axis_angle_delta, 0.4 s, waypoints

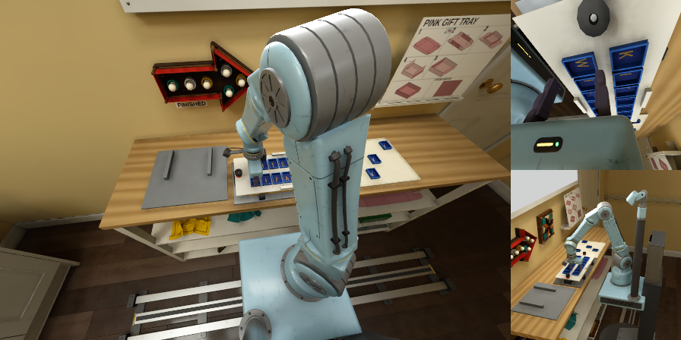R 398 128 95, 0 -1 -100, 100 -1 0, 58. Base. Camera 13 175 614, 59 -8 -80, -13 -99 0

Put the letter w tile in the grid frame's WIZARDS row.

position: -3.1 0.0 8.6; gripper: 7.2
base: 0.0 0.0 0.0
